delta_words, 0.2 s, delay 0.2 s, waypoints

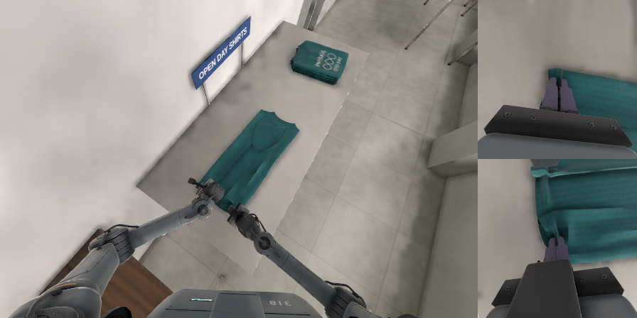R -36 857 66, -35 86 37, 58 -12 81, 4. L -190 857 175, -42 87 27, 58 2 82, 8. Base. Head 2 69. Camera 1679, 0 93 36, 100 0 0

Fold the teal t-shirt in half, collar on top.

R right 3 down 3 away 2 tipaway 0 open 2 L left 1 down 2 near 1 tipaway 0 close 1 B500500500
